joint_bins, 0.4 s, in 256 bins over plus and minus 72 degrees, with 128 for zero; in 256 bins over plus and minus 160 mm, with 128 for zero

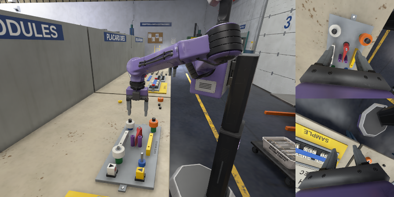R joints 110 61 74 114 -47 -106 21, 459 -240 1032, 0 0 -100, -90 43 0, 50. L joints 56 132 111 134 78 84 -78, 250 487 993, 0 1 -100, -85 -53 0, 68. Torso joints 785. Base. Camera -171 977 1307, 56 -75 -35, -80 -60 2

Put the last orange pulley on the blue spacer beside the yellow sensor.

128 128 128 128 128 128 128 136 119 86 150 128 105 154 180 184 128 128 128 128
